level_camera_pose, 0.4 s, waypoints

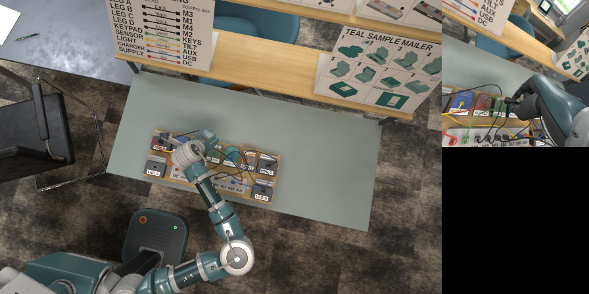R -79 1044 187, -7 99 -10, 54 12 83, 0, tips 14 38 124, 16 59 126, 6 45 62, -10 43 56, -22 41 51. Base. Camera 2155, -1 99 16, 100 1 0
R480761297493599490554512583000t500500500i500500500m500500500r500500500l500500500 B500500500

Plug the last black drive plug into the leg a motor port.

R480770297493599490555512583000t504529486i506470485
